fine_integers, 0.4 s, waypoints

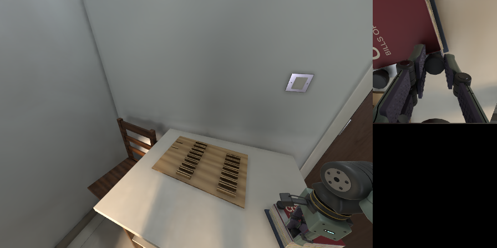R 462 -274 92, 0 -1 -100, -98 19 0, 24. Base. Camera 245 18 552, 85 17 -50, 20 -98 0
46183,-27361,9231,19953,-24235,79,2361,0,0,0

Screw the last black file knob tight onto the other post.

46195,-27359,9334,8696,-30213,-4,1992,9,-4,0
